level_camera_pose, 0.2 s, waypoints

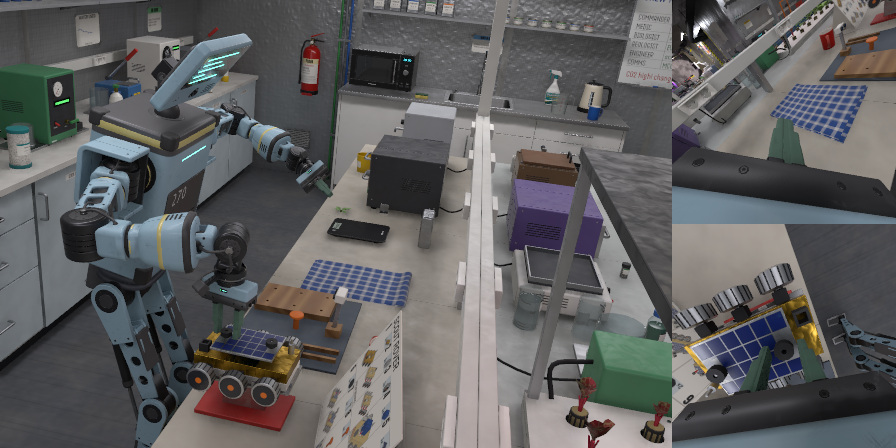R -169 766 1254, -2 100 -1, -92 -1 40, 37. L 41 741 2150, 59 31 -74, -71 64 -30, 0. Base. Camera 953, 3 37 93, 100 -9 0
R458692563498600499408499540037 L510685788559531426429564470000 B500500500

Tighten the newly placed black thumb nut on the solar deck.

R458692564498600499400497491037
